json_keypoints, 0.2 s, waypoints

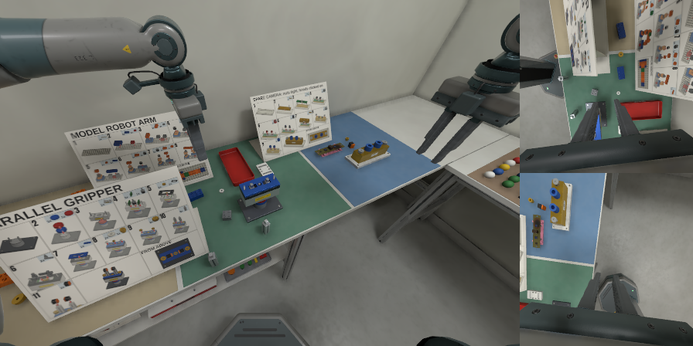R 500 -440 307, 0 0 -100, -91 -42 0, 28. L 544 171 279, 0 -1 -100, 87 49 0, 37. Base. Head 0 46. Camera 136 -1 613, 69 0 -72, 0 -100 0
{"right": {"points": [500.1, -440.0, 426.6, 521.7, -430.0, 306.5, 477.7, -450.3, 306.7]}, "left": {"points": [543.1, 171.3, 398.6, 568.5, 184.4, 278.6, 518.8, 156.6, 278.5]}, "base": [0.0, 0.0, 0.000], "head": [0.000, 0.801]}

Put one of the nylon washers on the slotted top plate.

{"right": {"points": [500.1, -439.7, 426.6, 521.6, -430.0, 306.5, 477.7, -450.3, 306.7]}, "left": {"points": [539.2, 259.2, 419.0, 561.9, 277.0, 299.1, 517.4, 241.4, 298.9]}}
